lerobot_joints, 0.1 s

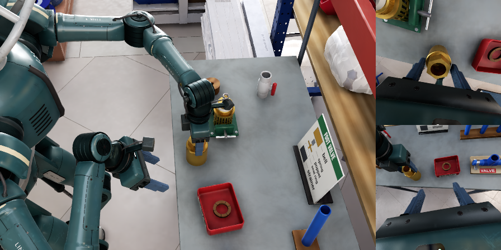R joints 60 54 -45 143 -120 98 58, 400 -175 202, 60 15 -79, 25 -97 0, 70. L joints 83 8 -85 72 -98 92 67, 508 -3 82, 0 1 -100, 6 -100 -1, 63. Torso joints 403. Camera 432 -702 1071, 4 61 -79, 100 -6 1
{"right_j1.pos": 60.2, "right_j2.pos": 54.5, "right_j3.pos": -45.0, "right_j4.pos": 143.1, "right_j5.pos": -119.9, "right_j6.pos": 97.8, "right_j7.pos": 57.9, "right_grip.pos": 64, "left_j1.pos": 83.2, "left_j2.pos": 8.4, "left_j3.pos": -84.8, "left_j4.pos": 72.3, "left_j5.pos": -97.7, "left_j6.pos": 92.5, "left_j7.pos": 67.0, "left_grip.pos": 57, "t1.pos": 403.3}

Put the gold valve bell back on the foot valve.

{"right_j1.pos": 60.2, "right_j2.pos": 54.5, "right_j3.pos": -45.0, "right_j4.pos": 143.1, "right_j5.pos": -119.9, "right_j6.pos": 97.7, "right_j7.pos": 57.9, "right_grip.pos": 64, "left_j1.pos": 83.2, "left_j2.pos": 8.3, "left_j3.pos": -84.8, "left_j4.pos": 71.9, "left_j5.pos": -97.7, "left_j6.pos": 92.4, "left_j7.pos": 66.8, "left_grip.pos": 32, "t1.pos": 403.3}
